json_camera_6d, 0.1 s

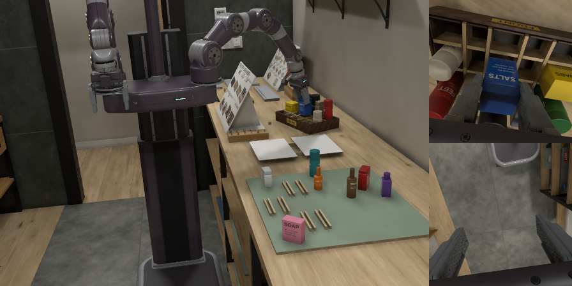R -347 -121 1534, 7 94 34, 99 -11 10, 94. L 419 -202 2166, 28 86 42, -43 -28 86, 48. Base. Camera 705, -7 -94 -34
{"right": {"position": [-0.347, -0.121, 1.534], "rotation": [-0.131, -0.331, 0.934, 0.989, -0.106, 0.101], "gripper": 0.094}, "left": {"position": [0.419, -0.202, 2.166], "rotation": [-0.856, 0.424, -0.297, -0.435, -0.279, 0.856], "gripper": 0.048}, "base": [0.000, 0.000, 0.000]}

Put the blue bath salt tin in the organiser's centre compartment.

{"right": {"position": [-0.347, -0.120, 1.534], "rotation": [-0.131, -0.332, 0.934, 0.989, -0.106, 0.101], "gripper": 0.094}, "left": {"position": [0.420, -0.189, 2.171], "rotation": [-0.856, 0.425, -0.295, -0.435, -0.284, 0.854], "gripper": 0.042}, "base": [0.000, 0.000, 0.000]}
